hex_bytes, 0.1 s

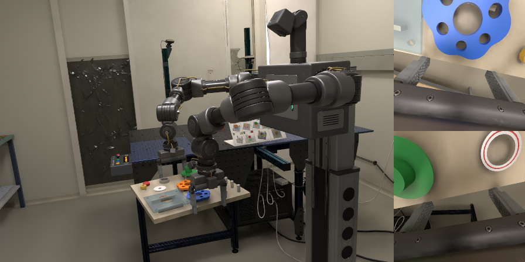R -140 478 1355, 0 100 2, -91 1 -41, 101. L 10 479 1017, 1 100 -2, 91 0 41, 102. Base. Camera 574, -1 20 98, 100 7 0

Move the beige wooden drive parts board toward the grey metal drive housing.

80080080080080080014380080080080080080013B878802879
